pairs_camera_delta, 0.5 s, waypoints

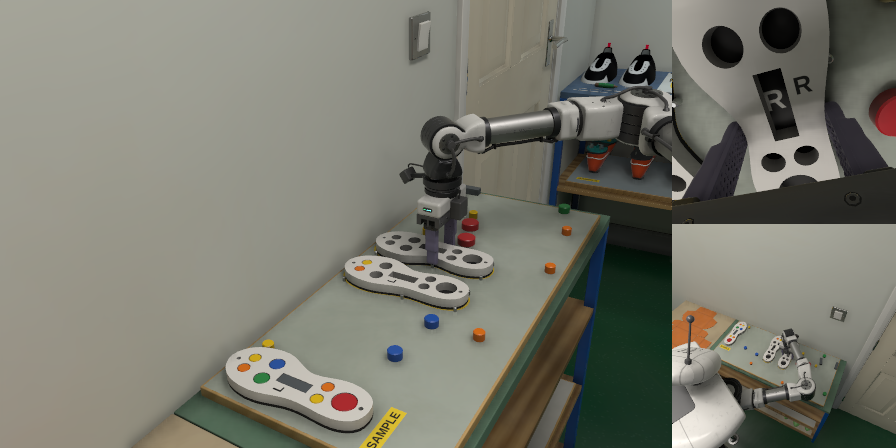R 202 49 1197, 6 90 44, 58 -39 72, 61. Base. Camera 623, -5 -90 -44

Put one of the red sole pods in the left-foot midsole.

position x=+0 y=-5 z=-3 rotation rx=+0.0 ry=+0.0 rz=+0.1 grip=+15 | base forward=+0 left=+0 turn_left=+0.0
